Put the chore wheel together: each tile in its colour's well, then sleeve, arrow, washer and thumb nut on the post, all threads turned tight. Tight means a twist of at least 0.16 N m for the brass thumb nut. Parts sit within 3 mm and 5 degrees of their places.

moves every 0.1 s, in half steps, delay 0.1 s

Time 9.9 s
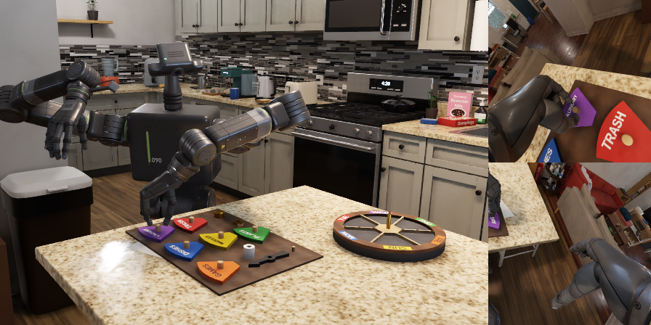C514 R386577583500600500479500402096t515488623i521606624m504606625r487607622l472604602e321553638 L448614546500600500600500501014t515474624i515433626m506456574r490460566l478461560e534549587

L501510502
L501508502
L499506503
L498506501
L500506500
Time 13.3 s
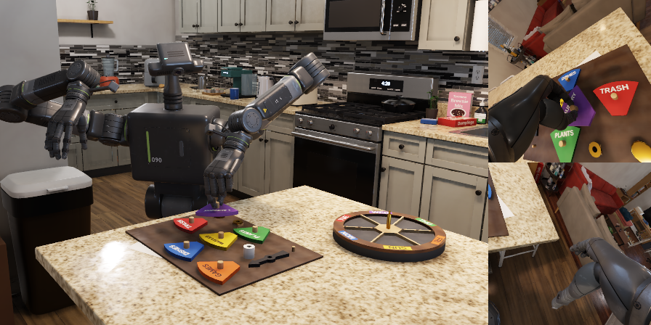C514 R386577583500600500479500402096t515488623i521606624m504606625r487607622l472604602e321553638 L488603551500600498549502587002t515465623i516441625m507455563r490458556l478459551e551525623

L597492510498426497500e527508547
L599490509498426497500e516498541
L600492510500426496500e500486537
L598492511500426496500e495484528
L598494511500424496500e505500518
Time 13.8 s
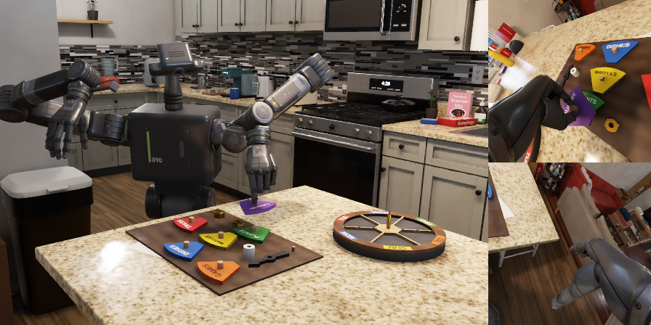C514 R386577583500600500479500402096t515488623i521606624m504606625r487607622l472604602e321553638 L512601553502600497490503599002t515465623i516441625m507455563r490458556l478459551e557526635

L600494510500424496500
L600496510500426496500
L600496510500426496500e498498497
L597496510500426496500e503508489
L598498511503424496500
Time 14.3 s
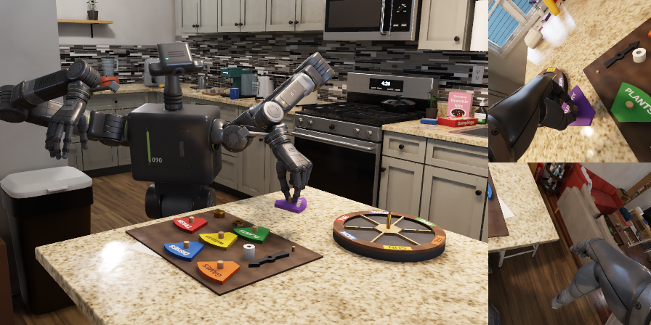C514 R386577583500600500479500402096t515488623i521606624m504606625r487607622l472604602e321553638 L534601556504600499439504579002t515465623i516441625m507455563r490458556l478459551e557525638

L600498510503424496500
L598498511503426496500
L598500511503426496500
L596502512503426496500
L595502510501428497500
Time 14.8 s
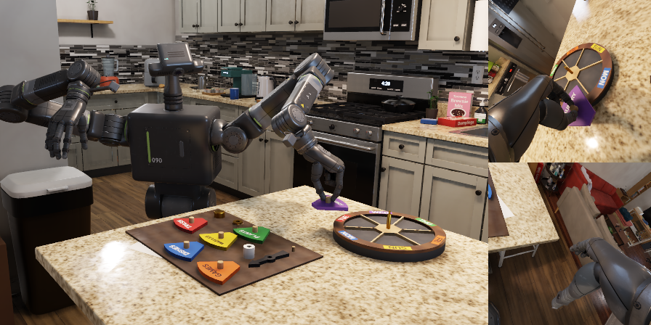C514 R386577583500600500479500402096t515488623i521606624m504606625r487607622l472604602e322553638 L560601559505600503402504521002t515465623i516441625m507455563r490458556l478459551e556526634

L596504512501426497500
L595508510501426497500
L595510510503428496500
L591512511503432496500
L582514511502438499500e493530447
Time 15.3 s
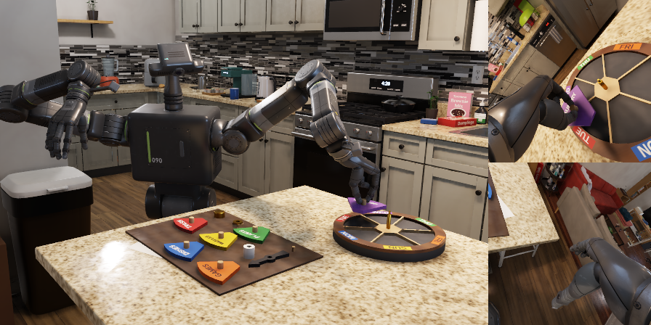C514 R386577583500600500479500402096t515488623i521606624m504606625r487607622l472604602e321553638 L584604561503600507409506460002t515465623i516441625m507455563r490458556l478459551e556530624

L565516509500450500500e492528449
L544514505499466498500
L525514504501478497500
L511508503
L504502503
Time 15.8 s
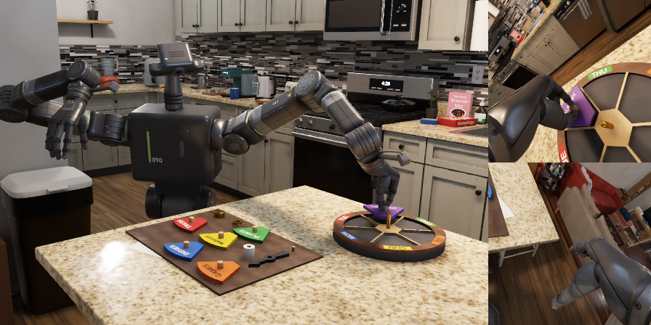C514 R386577583500600500479500402096t515488623i521606624m504606625r487607622l472604602e321553638 L597608563501600509427507432002t515465623i516441625m507455563r490458556l478459551e555537613

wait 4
L497496502
Lt502491498r500499499
L497496502
L497496502
hold
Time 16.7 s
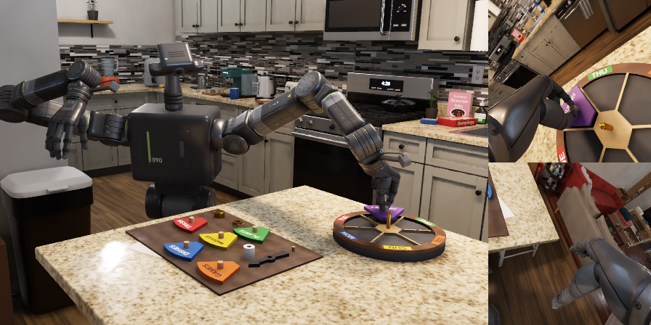C514 R386577583500600500479500402096t515488623i521606624m504606625r487607622l472604602e321553638 L597608563501600509427507432002t515465624i516441625m507455563r490457556l478459551e555538613

hold
L496502505
L495506507500498500500
L497512506
L499512503
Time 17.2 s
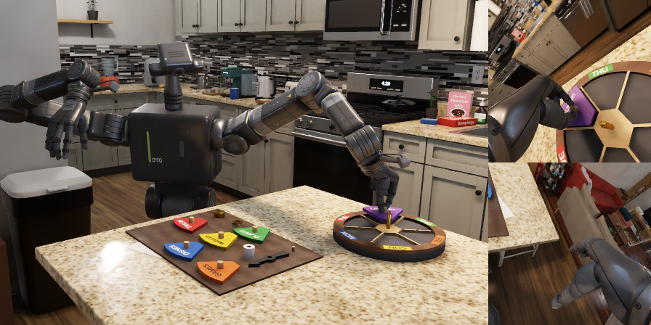C514 R386577583500600500479500402096t515488623i521606624m504606625r487607622l472604602e321553638 L597610563501600509428507431002t516465624i516441625m507455563r490457556l478459551e555538613

L498512497
L496508493498500501500
L496504497494500501500
L499504503489500501500
L499504507487500501500
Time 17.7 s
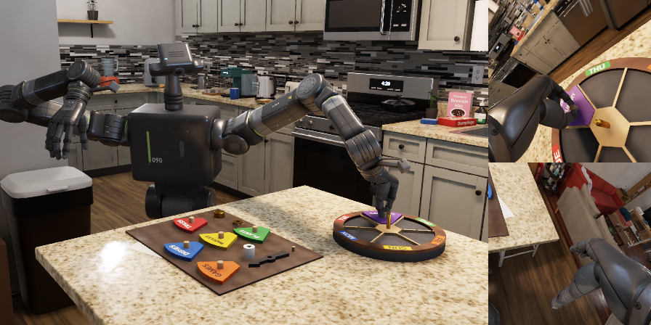C514 R386577583500600500479500402096t515488623i521606624m504606625r487607622l472604602e321553638 L597612562500600507428505431002t515465624i516441625m507455563r490457556l478459551e556540612

L499504507488500500500
L498502505493500499500
hold
hold
L499498503t500494498i501508498
L499496503t500498499i500503499
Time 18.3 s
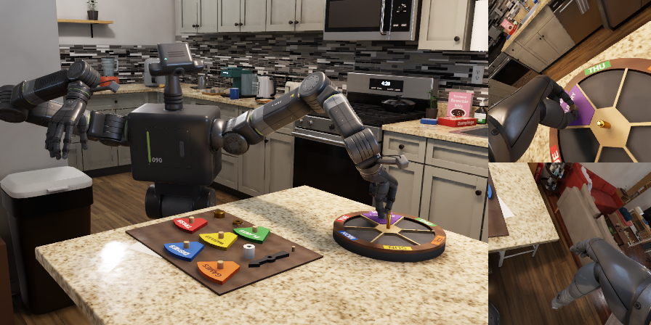C514 R386577583500600500479500402096t515488623i521606624m504606625r487607622l472604602e321553638 L597613563500600500428500431002t516465624i516441625m507455563r490457556l478459551e558539617

L498494501t500501500i500499500
L498490501t500501500i500498500
L498476501t500501500i500498500
L492462502500502500500t500502500i499498500
L469454502500510500500t500506500i499494500m500500502r500501501l500501501
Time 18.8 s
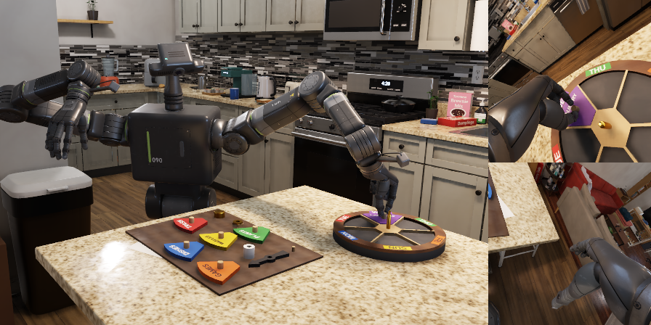C514 R386577583500600500479500402096t515488623i521606624m504606625r487607622l472604602e321553638 L597611563500600500428500431005t515467624i516439625m507455563r490457556l478459551e558538617

L437452503500522500500t500507500m500501505r500501502l501502503
L402456502500534500500i500496500m500501504r500502506l500502505
L377466503500544500500i500498500m500502505r500501504e474446535
L363476501500550500500m500502504l500500502e479458532
L360482501500550500500m500501504r500500502l501500502e491478526
